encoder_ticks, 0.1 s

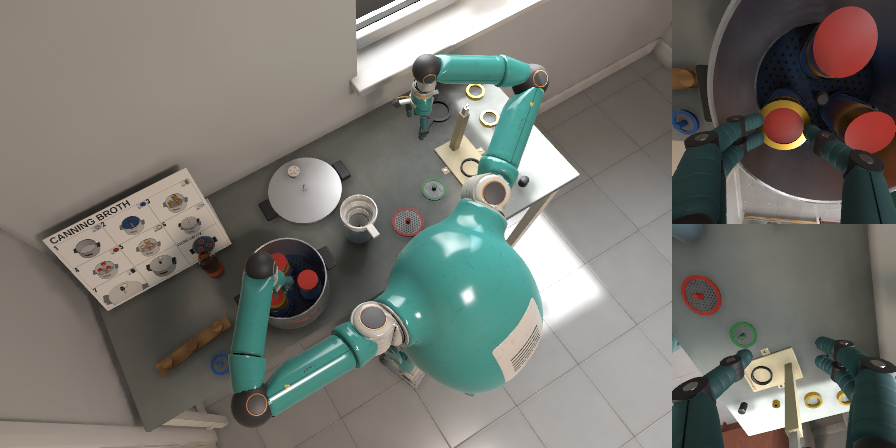R joints 143 104 -84 121 119 -104 86, 383 -324 215, 0 0 -100, 81 -59 0, 69, tips 0 -44 145, 12 43 147, -12 43 147. L joints 110 107 -62 132 -70 93 -54, 371 320 127, 2 4 -100, -30 -95 -4, 43, tips 0 30 145, 12 -30 146, -12 -30 146. Torso joints 350. Base. Camera -45 428 1424, 30 -27 -92, -75 -66 -5
3678,3231,1093,3421,3401,864,3027,69,0,-44,145,12,43,147,-12,43,147,3295,3263,1343,3555,1256,3108,1439,43,0,30,145,12,-30,146,-12,-30,146,350,0,0,2048

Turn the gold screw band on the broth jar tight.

3677,3228,1092,3419,3401,864,3028,70,0,-44,145,12,43,146,-12,43,147,3276,3266,1338,3562,1240,3086,1367,43,0,30,145,12,-30,146,-12,-30,146,350,0,0,2048
